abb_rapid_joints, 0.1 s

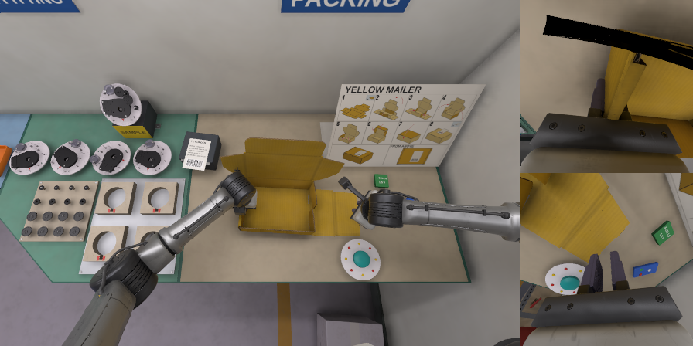R joints 37 68 -88 124 30 -67 29, 316 -343 110, 21 -13 -97, 65 -72 24, 16. L joints 32 11 -68 80 34 -85 46, 422 5 30, 0 0 -100, -25 -97 0, 9. Torso joints 510. Base. Head -11 69. Camera 215 -11 834, 36 -7 -93, -20 -98 0
T_ROB_R: MoveAbsJ [37.4,68.4,-87.5,123.9,29.5,-67.3,29.4], vmax, fine, tool0;
T_ROB_R: g_MoveTo 16.4;
T_ROB_L: MoveAbsJ [32.1,11.0,-68.1,80.5,33.8,-84.6,45.8], vmax, fine, tool0;
T_ROB_L: g_MoveTo 9.1;
Set_torso [510.5];
Set_base [0.0,0.0,0.0];
Set_head [-11.4,68.7];

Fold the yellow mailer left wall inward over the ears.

T_ROB_R: MoveAbsJ [35.6,69.8,-82.8,120.1,40.0,-65.2,42.7], vmax, fine, tool0;
T_ROB_L: MoveAbsJ [32.1,11.0,-68.1,80.5,33.8,-84.5,45.8], vmax, fine, tool0;
T_ROB_L: g_MoveTo 0.0;
Set_base [0.0,0.1,0.0];
Set_head [-11.6,68.6];
